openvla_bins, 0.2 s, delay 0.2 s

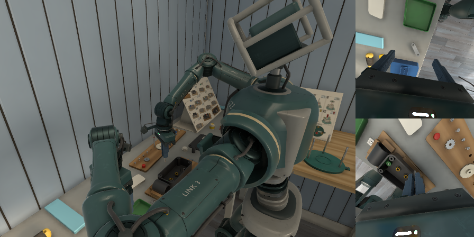R -57 157 905, -1 91 42, -48 -38 79, 6. L -177 237 584, 0 90 43, 85 23 -48, 99. Base. Camera 1494, 1 -90 -43

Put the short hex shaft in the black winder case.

134 147 124 128 128 128 1 128 128 128 128 128 128 229 128 128 128
